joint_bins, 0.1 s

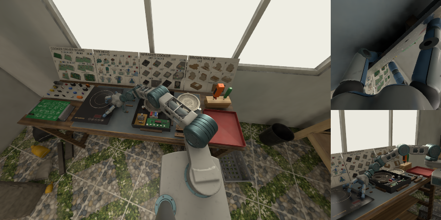R joints -9 -40 79 48 -31 1 -22, 545 651 52, 5 85 -53, 4 53 85, 21, tips 0 -16 155, 120 0 141, 0 23 158, -121 0 140. Torso joints 582. Base. Head 3 55. Camera 12 168 763, 57 3 -82, 5 -100 0

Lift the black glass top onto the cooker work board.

128 128 128 128 128 128 128 12 128 127 128 130 128 125 128 128 128 126 128 126 128 128 128 128 128 128
